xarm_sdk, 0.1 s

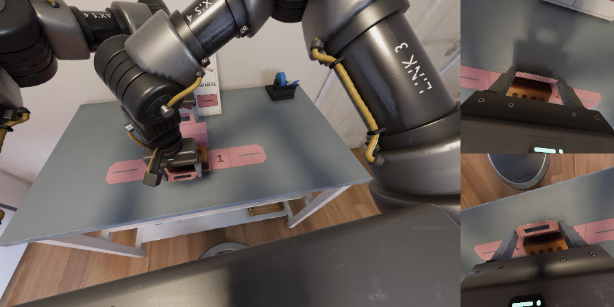R 365 70 115, 0 -1 -100, 5 100 -1, 83. L 597 58 115, 1 0 -100, -5 -100 0, 83. Camera 122 -15 508, 58 -12 -80, -21 -98 0
right.set_servo_cartesian([364.7, 69.6, 114.9, -179.7, -0.2, 177.0])
right.set_gripper_position(640)
left.set_servo_cartesian([596.6, 58.2, 114.5, -179.8, -0.6, -2.7])
left.set_gripper_position(640)

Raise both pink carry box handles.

right.set_servo_cartesian([388.2, 68.7, 126.7, -180.1, -0.1, 177.0])
right.set_gripper_position(540)
left.set_servo_cartesian([572.6, 59.4, 126.3, -179.9, -0.1, -2.8])
left.set_gripper_position(543)
